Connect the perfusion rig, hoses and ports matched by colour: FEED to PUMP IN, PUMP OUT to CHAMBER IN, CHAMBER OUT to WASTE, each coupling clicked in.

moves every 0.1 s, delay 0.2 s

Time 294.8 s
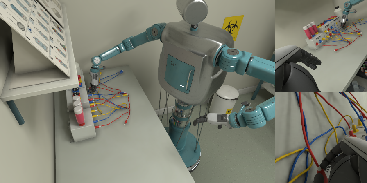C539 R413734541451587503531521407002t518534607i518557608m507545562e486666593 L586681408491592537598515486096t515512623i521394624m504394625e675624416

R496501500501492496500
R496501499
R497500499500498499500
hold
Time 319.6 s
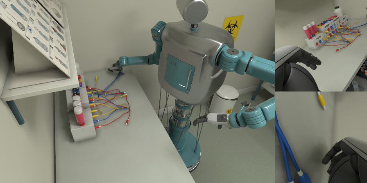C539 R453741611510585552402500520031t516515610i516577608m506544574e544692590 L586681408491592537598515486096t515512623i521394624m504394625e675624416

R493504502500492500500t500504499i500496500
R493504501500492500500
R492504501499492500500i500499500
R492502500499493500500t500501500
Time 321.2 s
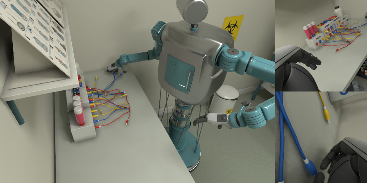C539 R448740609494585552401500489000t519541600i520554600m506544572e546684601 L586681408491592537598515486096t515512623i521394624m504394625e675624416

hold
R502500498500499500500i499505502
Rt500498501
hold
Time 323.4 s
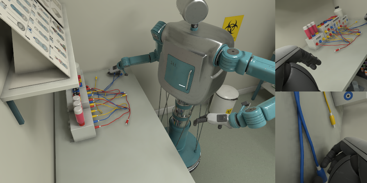C539 R451743605497585553400500495010t517529606i518564607m506544574e546689595 L586681408491592537598515486096t515512623i521394624m504394625e675624416

Rt500502500i500495500
hold
Ri500500501
R501502501t501502498i501497498m500500499
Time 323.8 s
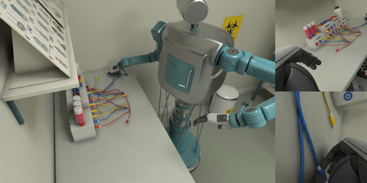C539 R451743604497585553400499495003t517533606i518560608m506544574e547689594 L586681408491592537598515486096t515512623i521394624m504394625e675624416

R501501501t501506496i501493496m500500497
R501496501t501509495i502490495
R501489500m500500497
R500483500t500506497i501493497m500500497
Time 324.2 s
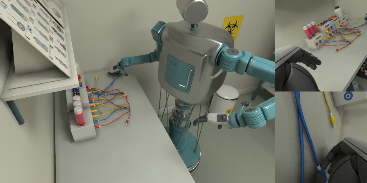C539 R452743605498585553400500495002t518534605i518559607m506544572e547689595 L586681408491592537598515486096t515512623i521394624m504394625e675624416

R499481500t500503499i500496499m500500497
R500487500m500500497
Rm500500497
R500499500t500505499i501495498m500500497
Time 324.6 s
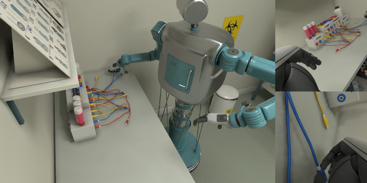C539 R452736605497585553400500495002t518534606i518559608m506544568e547687597 L586681408491592537598515486096t515512623i521394624m504394625e675624416

hold
Ri501494497m500500497
R500500499t501505498m500501498
R498498493500496500500t501508496i502491495
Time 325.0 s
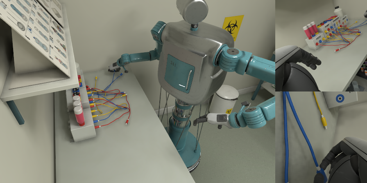C539 R452736605498585553400500495002t517534606i518559608m506544565e547687597 L586681408491592537598515486096t515512623i521394624m504394625e675624416

R495495484499490499500t501509496m500501499
R491490469499481498500
R487485455499472497500i501491495
R485482445499467496500t501509495i501490494
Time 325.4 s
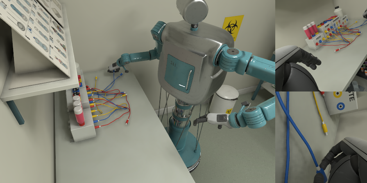C539 R449734598491585551402501481002t518535606i519558608m506545563e546685600 L586681408491592537598515486096t515512623i521394624m504394625e675624416

R483481441499464496500t501512494i502488493
R483482439500463496500t502514493i503486492
R483485438500463495500t502516491i503484490
R482492436501463495500t502517490i504483489
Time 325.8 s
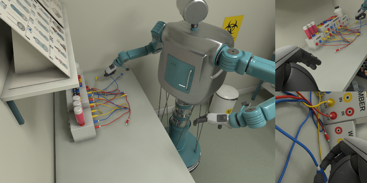C539 R443727577474586544419505441002t518535606i518558608m506545563e537679607 L586681408491592537598515486096t515512623i521394624m504394625e675624416

R481499436501463496500t503519489i504482488
R482503437501463496500
R482505439502464496500
R481508444502464497500
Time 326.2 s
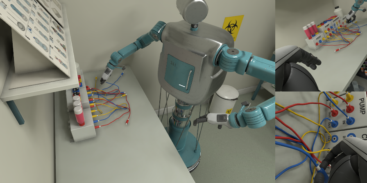C539 R435725546459588526467512406001t518535606i518558608m506545563e507667610 L586681408491592537598515486096t515512623i521394624m504394625e675624416

R479510450503465498500e457500463
R478512462502469498500e470511460
R479515473501474498500
R482514485501482500500
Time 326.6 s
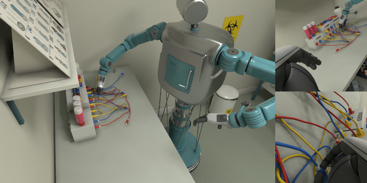C539 R428729526454588510510517402001t518536606i518558608m506545563e491664600 L586681408491592537598515486096t515512623i521394624m504394625e675624416

R488511492500490500500
R494506496
Rt502516491i504484490
R499501500t501512494i502487493m500500499
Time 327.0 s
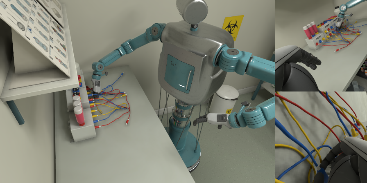C539 R421734520454589501532517407001t518536606i518558608m506545563e484669586 L586681408491592537598515486096t515512623i521394624m504394625e675624416

Rt501508496i502491495
hold
hold
Rt502509496
